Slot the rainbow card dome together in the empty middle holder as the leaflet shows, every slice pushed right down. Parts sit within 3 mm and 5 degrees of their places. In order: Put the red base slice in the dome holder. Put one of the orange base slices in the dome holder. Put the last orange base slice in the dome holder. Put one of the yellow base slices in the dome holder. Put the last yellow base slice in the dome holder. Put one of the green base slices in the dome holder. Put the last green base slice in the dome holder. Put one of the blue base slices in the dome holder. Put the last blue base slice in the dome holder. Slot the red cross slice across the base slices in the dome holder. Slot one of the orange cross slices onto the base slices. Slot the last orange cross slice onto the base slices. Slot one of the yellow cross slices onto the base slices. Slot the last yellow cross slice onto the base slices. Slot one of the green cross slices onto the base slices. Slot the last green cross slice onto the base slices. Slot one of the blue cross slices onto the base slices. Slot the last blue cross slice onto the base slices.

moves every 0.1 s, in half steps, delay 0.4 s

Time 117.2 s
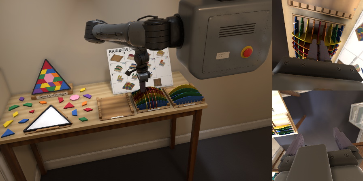C532 R658611604500600500597500523094e684520535 L502691551500600500479500598010e450585514

L532454508e512474520
L559476512e534490543
L589490519e561500565
L611498524
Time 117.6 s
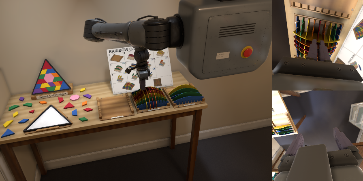C532 R658611604500600500597500523094e684520535 L502687551500600500479500598010e449583513

L623500528
L626500527e608502574
L628500528e614484568
L625500529e614492554
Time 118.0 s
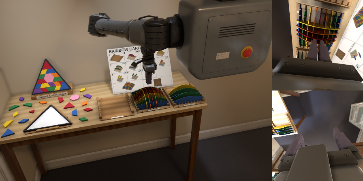C532 R658611604500600500597500523094e684521535 L515679553500600500479500598010e456580521

L611502524
L599508522
L571532514
L545552510
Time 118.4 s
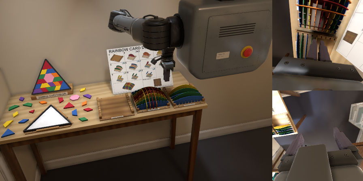C532 R658611604500600500597500523094e684521535 L542679560500600500479500598010e480580538

L520562506
L506558501
L500540500
L500520500
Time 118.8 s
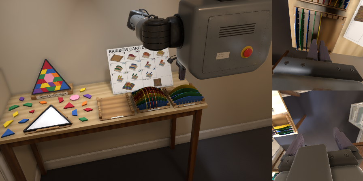C532 R658611604500600500597500523094e684520536 L564682564500600500479500598010e500584544

L499508502
hold
hold
hold
